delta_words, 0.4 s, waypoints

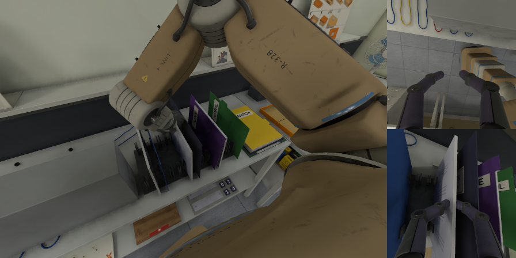R -70 405 406, 11 79 61, 82 -42 39, 2, tips 0 -10 144, 0 9 145. L -507 259 -84, 0 100 0, 80 0 60, 30, tips 0 24 146, 0 -23 147. Base. Head -37 46. Camera 606, 0 72 69, 100 0 0

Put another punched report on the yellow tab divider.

R up 4 tipaway 0 close 2t500519490i500471483 L right 0 open 1i500500500 E501500
